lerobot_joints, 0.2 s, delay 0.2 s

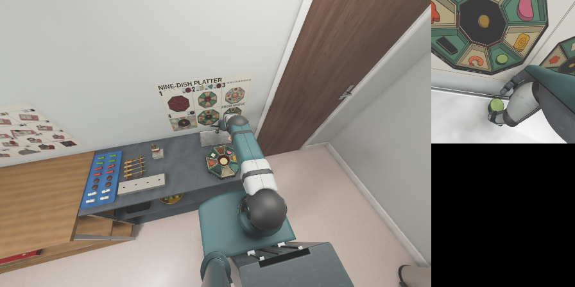R joints 3 87 57 -5 29, 774 -12 49, 13 28 -95, 90 -44 0, 27, tips 15 18 125, 16 75 126, 7 43 74. Torso joints 865. Base. Camera 10 159 985, 55 -11 -83, -20 -98 0
{"j1.pos": 3.4, "j2.pos": 87.2, "j3.pos": 57.0, "j4.pos": -4.7, "j5.pos": 28.7, "grip.pos": 28, "thumb_x.pos": 15.1, "thumb_y.pos": 17.6, "thumb_z.pos": 124.6, "index_x.pos": 15.6, "index_y.pos": 75.3, "index_z.pos": 125.9, "middle_x.pos": 6.6, "middle_y.pos": 43.2, "middle_z.pos": 74.4, "t1.pos": 865.4, "forward.pos": 0.0, "left.pos": 0.0, "turn_left.pos": 0.0}

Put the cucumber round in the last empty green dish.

{"j1.pos": 3.5, "j2.pos": 90.4, "j3.pos": 53.7, "j4.pos": -4.8, "j5.pos": 28.5, "grip.pos": 28, "thumb_x.pos": 15.2, "thumb_y.pos": 17.4, "thumb_z.pos": 124.6, "index_x.pos": 15.6, "index_y.pos": 75.4, "index_z.pos": 125.8, "middle_x.pos": 6.6, "middle_y.pos": 43.3, "middle_z.pos": 74.1, "t1.pos": 865.4, "forward.pos": 0.0, "left.pos": 0.0, "turn_left.pos": 0.0}
